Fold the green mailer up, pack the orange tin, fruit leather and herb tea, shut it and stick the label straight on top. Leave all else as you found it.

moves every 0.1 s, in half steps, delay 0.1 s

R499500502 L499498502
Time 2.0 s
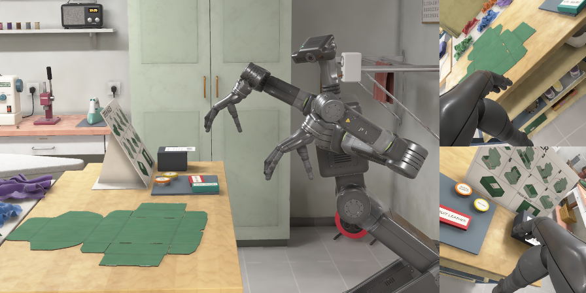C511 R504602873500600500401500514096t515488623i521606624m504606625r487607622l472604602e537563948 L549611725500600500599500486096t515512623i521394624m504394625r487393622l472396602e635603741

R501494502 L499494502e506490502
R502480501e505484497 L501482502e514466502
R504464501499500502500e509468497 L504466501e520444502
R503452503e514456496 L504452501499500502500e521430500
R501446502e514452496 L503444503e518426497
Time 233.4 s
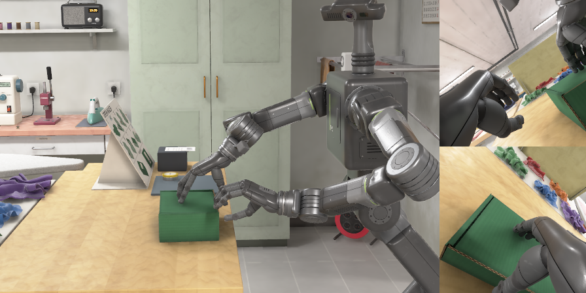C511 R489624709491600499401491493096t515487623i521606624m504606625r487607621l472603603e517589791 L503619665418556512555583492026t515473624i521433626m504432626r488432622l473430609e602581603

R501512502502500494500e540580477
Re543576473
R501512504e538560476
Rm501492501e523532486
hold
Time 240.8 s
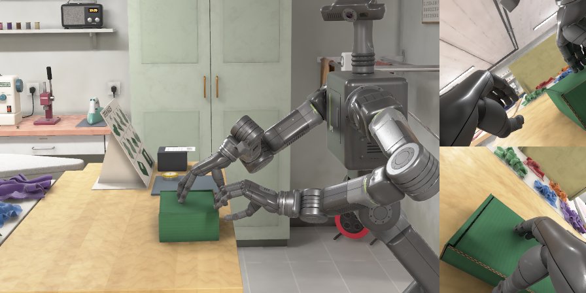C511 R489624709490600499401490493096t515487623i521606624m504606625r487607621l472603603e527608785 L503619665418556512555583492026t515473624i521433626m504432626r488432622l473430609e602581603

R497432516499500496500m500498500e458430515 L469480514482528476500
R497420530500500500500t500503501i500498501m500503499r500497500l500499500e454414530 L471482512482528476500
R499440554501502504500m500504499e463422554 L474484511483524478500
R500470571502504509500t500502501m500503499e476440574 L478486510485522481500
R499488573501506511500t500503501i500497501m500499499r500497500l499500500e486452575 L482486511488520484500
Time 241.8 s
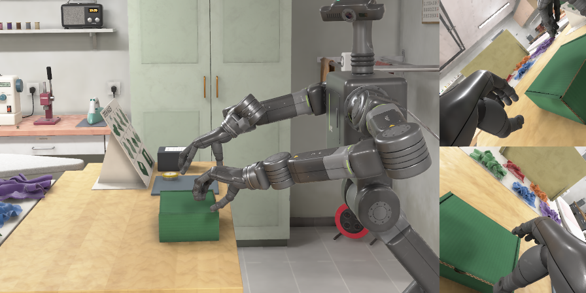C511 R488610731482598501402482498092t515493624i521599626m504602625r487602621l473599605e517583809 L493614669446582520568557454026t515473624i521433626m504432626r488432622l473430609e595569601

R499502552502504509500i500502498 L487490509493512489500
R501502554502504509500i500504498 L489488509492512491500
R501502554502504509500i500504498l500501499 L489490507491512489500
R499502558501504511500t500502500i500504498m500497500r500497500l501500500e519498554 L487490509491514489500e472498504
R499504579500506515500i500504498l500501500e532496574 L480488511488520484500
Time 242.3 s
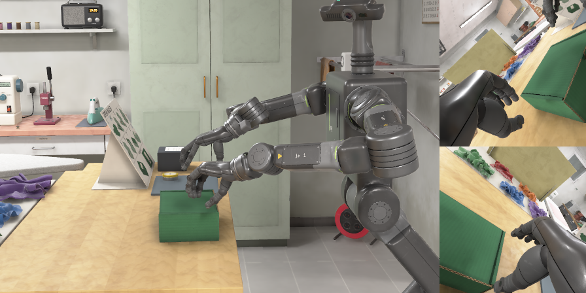C511 R487610744474596503404474501086t515495625i521595627m504598625r487599621l472597606e520584820 L490612671456588520568547443026t515473624i521433626m504432626r488432622l473430609e589570602

R499506602501508519500t500506501i500505499m500498500r500497500l500501500e547498593 L475484513483524478500
R497508616502508521500t500517501i500498500m500496500r500498500l499499500e561498604 L473482519482528476500
R496506618502508521500t500503499i500503498m500495500r500495500l500496502e570494600 L472482519482528476500
R498506618502510521500t500499499i500497498m500495500r500495500l500499501e580492597 L472482517482528476500
R499506616502510521500t500498499i500500498m500495500r500494500l500495502e588488591 L473482515482528476500
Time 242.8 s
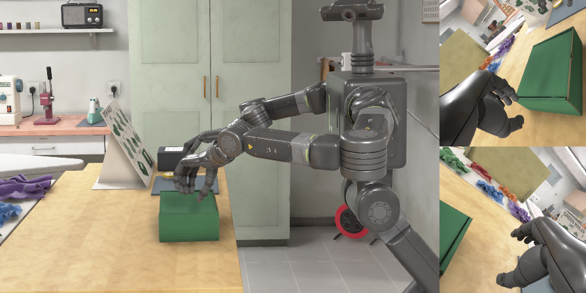C511 R485611769458591506410458506070t515508626i521593628m504593625r487594621l472595607e533583844 L484610674477596515560526425026t515473624i521433626m504432626r488432622l473430609e573572605

R499506615502508521500i500497498m500496500l500497501e594482582 L473484515482528476500
R499506616502508521500t500504500i500494499m500495500r500495500l500495501 L475486513483526478500
R499506615500508521500t500504500i500497500m500496500r500496500l500498500 L485490510489516486500
R501508615503510520500t500504500i500496500m500495500r500495500l500498500
R504506614503508518500t500504500i500496500r500496500l499501499
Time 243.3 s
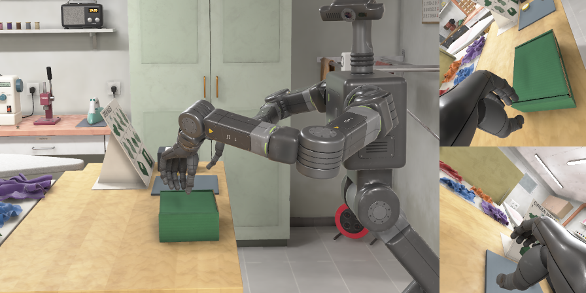C511 R484613799442581511420441513065t515507625i521588626m504586625r488586621l473585610e558578866 L478606677498600504545505411026t515473624i521433626m504432626r488432622l473430609e554572615

R508506613506508516500t500504500i500494500m500495500r500495500l499502499
R510506614506506514500t500504500l499503498
R512508614507506511500t500504500i500496500m500495500r500495500
R512508614508504509500t500504500i500496500l499508498
R514508613508504509500t500504500i500496500m500495500r500495500
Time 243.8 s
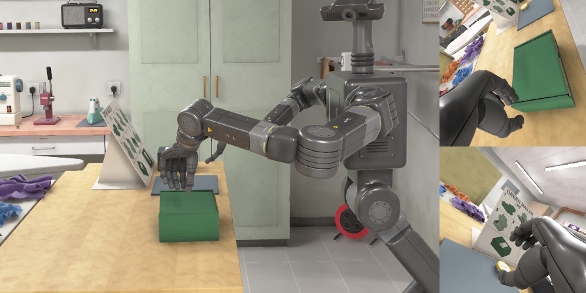C511 R485615829433572518430430514053t515513625i521582626m504580625r488580621l474582611e581569875 L478606677498600504544505411026t515473624i521433626m504432626r488432622l473430609e554572615

R516508613508504509500t500504500i500495500
R517508611508504509500t500504500i501495500m500495500r500496500
R517508611508504507500t500504500i501494500r500497500
R516508613508506507500t500504500i500494500m500495500r500495500e535484500
R516508613508506507500t500504500i500495500e525488499
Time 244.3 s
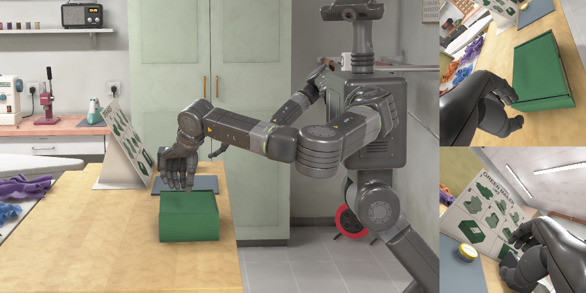C511 R488617859428565525435425511040t515519625i521575626m504573625r488574621l472590609e594559876 L478606677498600504545505411026t515473624i521433626m504432626r488432622l473430609e554572615

R516506613508504509500t500504500i500495500m500496500r500495500e519492499
R517506611508504509500t500504500r500497500
R514510608508504509500t500504500i500496500m500496500r500496500
R501512601508504509500t500504500
R486518590505504510500t500504499i500496499m500499500r500498500
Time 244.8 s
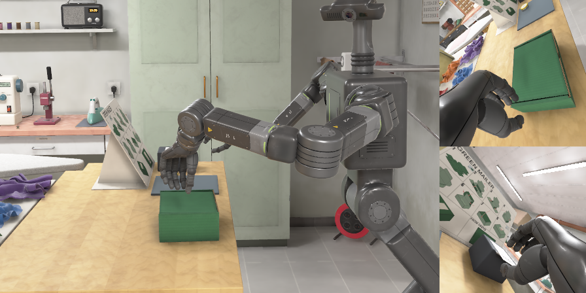C511 R492619889425558532441420508028t515524625i521568626m504567625r488568621l472590609e598557876 L479606677498600504545505411026t515473624i521433626m504432626r488432622l473430609e554572615

R464526573502504513500t501513497i500492498m500497499
R450532556502502515500t500501500i500499500m499500500l500496500
R462520530501500511500t500506498i500497499m500498499l500490500
Rt499496502i500503501m500500501l500496501
R501496498t499497501l500485500
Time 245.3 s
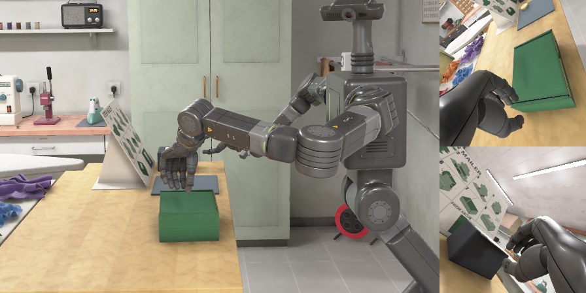C511 R484626907420549534450414506017t516532623i521562625m504565625r488566621l473585609e586567875 L478606677498600504545504411026t515473624i521433626m504432626r488432622l473430609e554572615

Ri500503501l499487500
hold
Rl500495499
hold
L503498497
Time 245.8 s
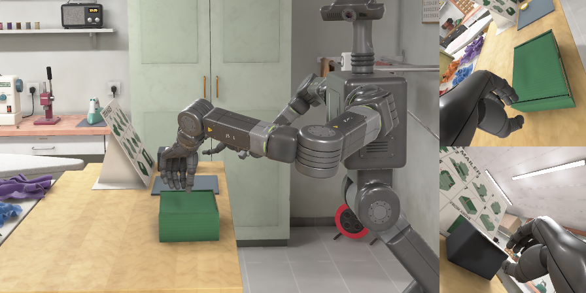C511 R484625907420549535450414506021t515529624i521565625m504565626r488566621l472569609e585568875 L478606677498600504545504411026t515473624i521433626m504432626r488432622l473430609e554572615

L504498495
hold
hold
hold
R482498497
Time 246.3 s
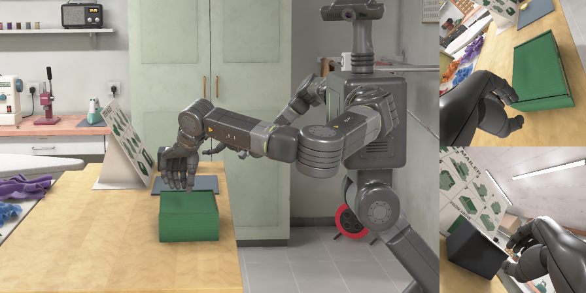C511 R484625907420549535450414506021t515529624i521565625m504565626r488566621l472568609e585568875 L479606676498600504545504411026t515473624i521433626m504432626r488432622l473430609e554572615

R464496495
R453496496
R459498498
R475496499
R490496497
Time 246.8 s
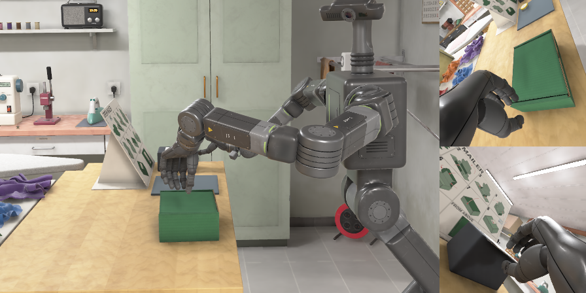C511 R475626907420549534450414506021t515529624i521565625m504565626r488566621l472568609e581571874 L479606676498600504545504411026t515473624i521433626m504432626r488432622l473430609e554572615

hold
Rt500503500i500497500m500497500r500498500l500497500
Rt500505500i500495500m500494500r500496500l500495500
Rt500505500i500495500r500496500l500495500
Rt500505500i500494500m500494500r500496500l501495500
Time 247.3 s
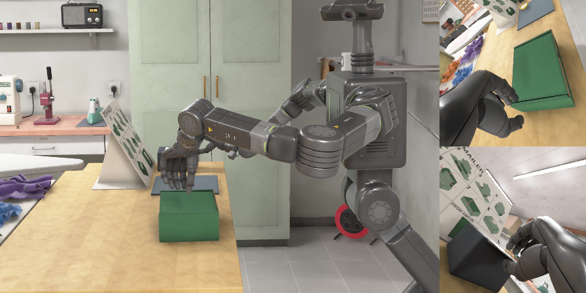C511 R474625906420549535450414506014t515532624i521561626m504561626r488563621l472564609e580571874 L479606676498600504545504411026t515473624i521433626m504432626r488432622l473430609e554572615

Rt500505500i500494500m500494500r500496500l501495500
Rt500505500i500494500m500494500r500496500l500495500
Rt500505500i500494500m500494500r500495500l500495500
Rt500505500i500498500r500495500l500495500
Rt500504499i499497499m500499499r500492500l500492500
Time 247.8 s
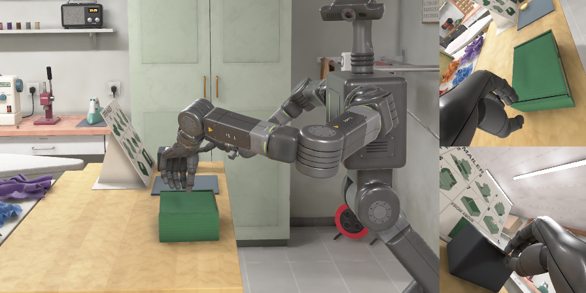C511 R474625906420549535450413506001t515537625i521555627m504553626r488557621l472557609e580571874 L479606676498600504545504411026t515473624i521433626m504432626r488432622l473430609e554572615

Rt501510496i499494497m500498497r500492500l500494500
Rt502514494i499491496m500496497
Rm500495497
Ri499490497m500494498r500497499l500499500
hold
hold
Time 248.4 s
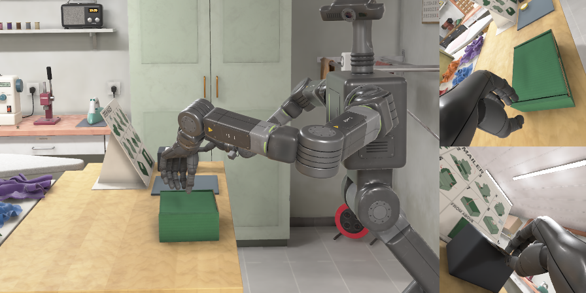C511 R474625906420548535450413506000t515540624i521554626m504553625r487549622l472550609e580571874 L479606676498600504545504411026t515473624i521433626m504432626r488432622l473430609e554572615

Ri500491496r501497499
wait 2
R513484500500500500500
R528464498499500502500
R544440492500500506500
R551424482499500510500
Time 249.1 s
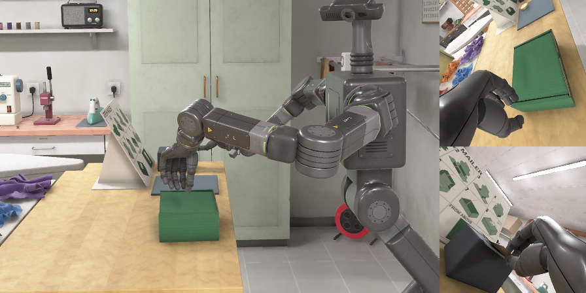C511 R476622907420548535451413506000t515541623i521553625m504551625r488548622l472549609e583569875 L478606677498600504545504411026t515473624i521433626m504432626r488432622l473430609e554572615

R552422465499500510500 L503498497
R549428448499500510500t501510497
R533452424498500508500
R518472403496500505500
R503490390496498505500
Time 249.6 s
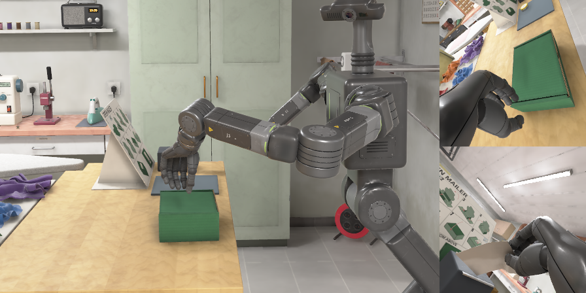C511 R488605896416542535458410507000t515541623i521553625m504551625r488546621l472549609e598557876 L479606676498600504545504411026t515473624i521433626m504432626r488432622l473430609e554572615

R499498385496498505500
R497502384497498503500
R497500384495498503500
R497498384
R497500384497500503500
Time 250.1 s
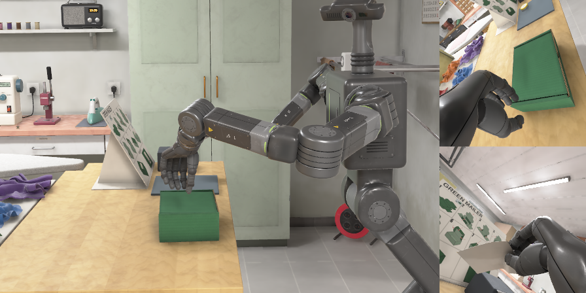C511 R489604867414540533461409510000t515541624i521553625m504552625r488546621l472549609e594559876 L479606676498600504545504411026t515473624i521433626m504432626r488432622l473430609e554572614

R499500385497500503500
R497500382494498505500
R497500384e427552485
R497500384497498503500e417554477
R497498382495498503500
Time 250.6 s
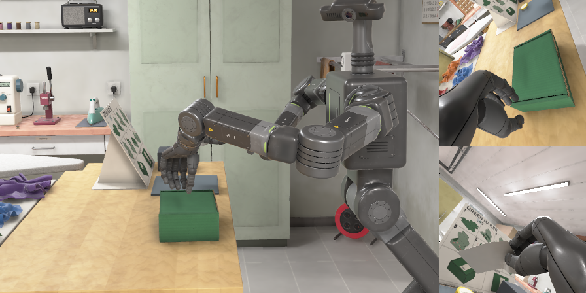C511 R489605837413539531464408514000t515541624i521553625m504552625r488546621l472549609e580571874 L479606676498600504545504411026t515473624i521433626m504432626r488432622l473430609e554572615

R499500385495500503500
R499500385496500505500
R499500383496498505500
R499500383495498503500e432588426
R499498385495498503500e452602415
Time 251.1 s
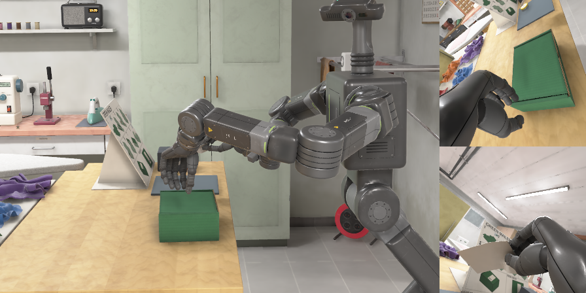C511 R488605806412537529466407517000t515541624i521553625m504552625r488546621l472549609e557589862 L479606676498600504545504411026t515473624i521433626m504432626r488432622l473430609e554572614

R500500387497500503500t500509497e470608405
R501500385496500505500e481608396
R501500385494498505500e494602388
R501500385494498505500e506596381
R500498387e516586375
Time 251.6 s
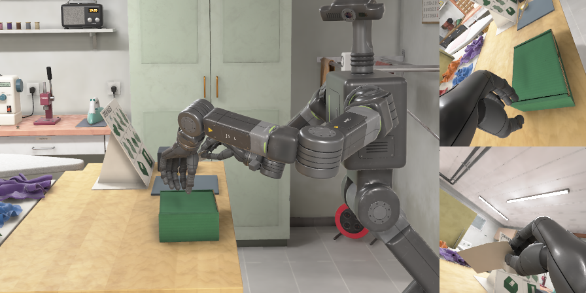C511 R488605776411536527469407521000t515541624i521553625m504551625r488546621l472549609e549616836 L479606676498600504545505411026t515473624i521433626m504432626r488432622l473430609e554572614

R500498387497498503500e526574370
R500500387494498505500e521554373
R501500385494498505500
R501500390496498505500
R502500396497498503500
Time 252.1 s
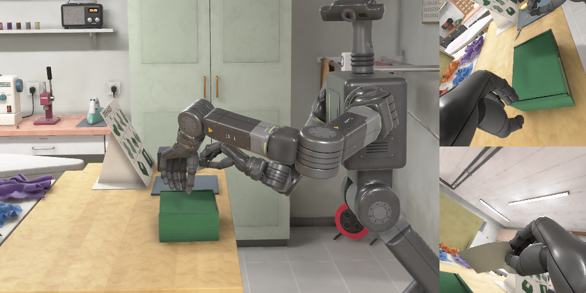C511 R488606746410535526471407524000t515541624i521553625m504551625r488546621l472549609e554632803 L479606676498600504545505411026t515473624i521433626m504432626r488432622l473430609e554572614

R504504403e479484410
R505506406498498501500e459466421
R505508414e455456428
R506510423e473466429
R505506454e491482453
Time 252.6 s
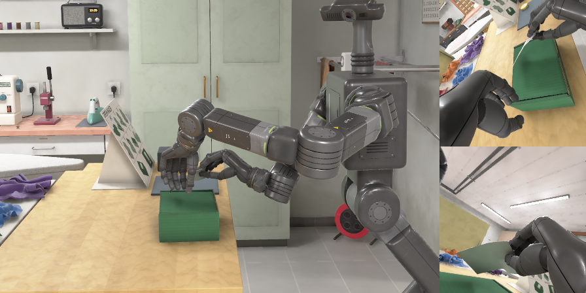C511 R489607720409533525473407525000t515541624i521553625m504551625r488546621l472549609e547627780 L479606676498600504545505411026t515473624i521433626m504432626r488432622l473430609e554572615

hold
R501496502
hold
hold
hold
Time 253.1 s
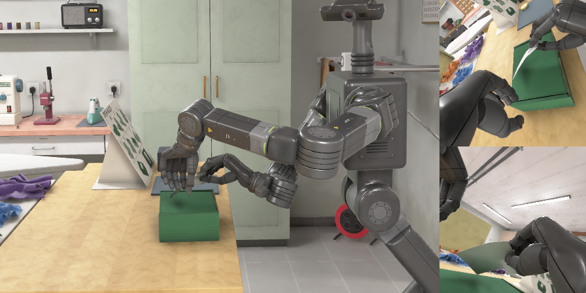C511 R489608714409533524473407525000t515541624i521553625m504551625r488546621l472549609e546625775 L479606676498600504545505411026t515473624i521433626m504432626r488432622l473430609e554572615

Rt499509497m501495497
R503498503
hold
hold
hold
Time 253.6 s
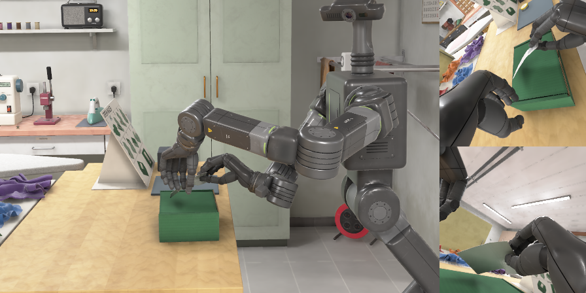C511 R489608714409533524473407525000t515541624i521553625m504551625r488546621l472549609e546625775 L479606676498600504545505411026t515473624i521433626m504432626r488432622l473430609e554572615

R499502502516502501500
R499504504532504503500
R497506503539504503500
R497508503539504503500
R497508503541504504500
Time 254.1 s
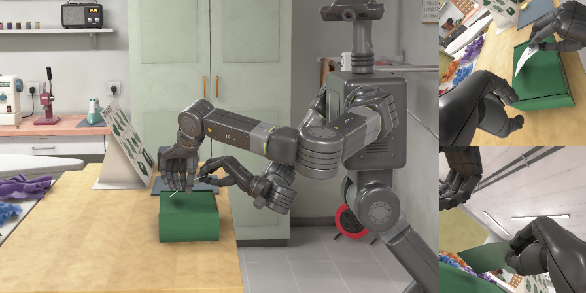C511 R488609714409524534475403502000t515541624i521553625m504551625r488546621l472549609e544624777 L479606676498600504545505411026t515473624i521433626m504432626r488432622l473430609e554572615

R497508503538504505500
R499504504524502503500
hold
hold
hold
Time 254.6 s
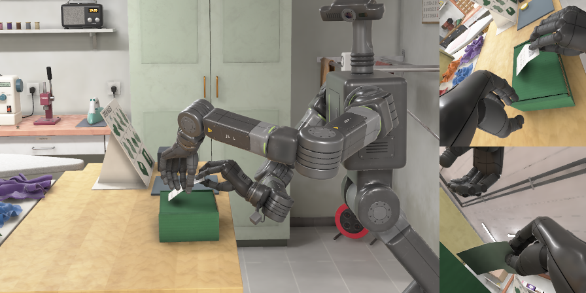C511 R488610715409515539477404485000t515541624i521553625m504551625r488546621l472549609e543623779 L479606676498600504545505411026t515473624i521433626m504432626r488432622l473430609e554572615

R500506500499502498500 L492506539
R498514499497502495500 L482514580
R498518501498502487500e504502493 L478518602
R501516502498500479500e503502497 L478516602
R504512501500500473500 L479514598
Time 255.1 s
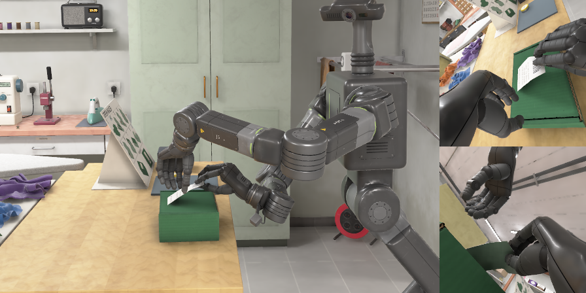C511 R487614715411522540471405486000t515541624i521553625m504551625r488546621l472549609e543624778 L475610691498600504544504411026t515473624i521433626m504432626r488432622l473430609e547574620

R506510502500500471500 L482518595
R506506502503500470500 L485534585
R504504501502500471500 L489548572e471518541
R502502501501500482500 L496546543
L499530516
